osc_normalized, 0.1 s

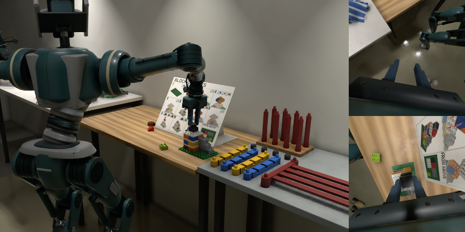R 265 -472 126, 4 7 -100, 84 -54 0, 31. L 285 501 322, 9 -33 -94, -97 -24 -1, 40. Base. Camera -1185 -809 584, 92 27 -28, 28 -96 -1

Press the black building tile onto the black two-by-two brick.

[0.000, 0.000, -0.012, 0.000, 0.000, 0.000, 1.00, 0.000, 0.000, 0.000, 0.000, 0.000, 0.000, 0.27, 0.000, 0.000, 0.000]
